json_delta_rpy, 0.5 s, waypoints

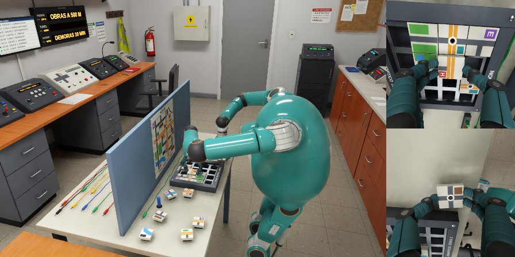R 314 -182 33, -2 0 -100, -99 -15 2, 44, tips 0 -31 145, 12 30 147, -12 30 147. L 440 23 50, -2 0 -100, 100 0 -2, 44, tips 0 31 145, 12 -30 147, -12 -30 147. Base. Camera 85 1243 910, 25 -87 -43, -96 -27 -1

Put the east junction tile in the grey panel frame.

{"right": {"position": {"x": 7.1, "y": 10.7, "z": 45.8}, "rotation": {"roll": 0.0, "pitch": 0.1, "yaw": 9.3}, "grip": 0.23, "thumb": {"thumb_x": 0.0, "thumb_y": 14.0, "thumb_z": -3.0}, "index": {"index_x": 0.0, "index_y": -10.3, "index_z": -2.6}, "middle": {"middle_x": 0.0, "middle_y": -11.0, "middle_z": -2.0}}, "left": {"position": {"x": 0.1, "y": 0.0, "z": -2.0}, "rotation": {"roll": 0.1, "pitch": -0.2, "yaw": 0.0}, "grip": 0.37, "thumb": {"thumb_x": 0.0, "thumb_y": 2.5, "thumb_z": 0.0}, "index": {"index_x": 0.0, "index_y": -2.1, "index_z": -0.2}, "middle": {"middle_x": 0.0, "middle_y": -2.1, "middle_z": -0.3}}, "base": {"forward": 0.0, "left": -0.2, "turn_left": 0.0}}
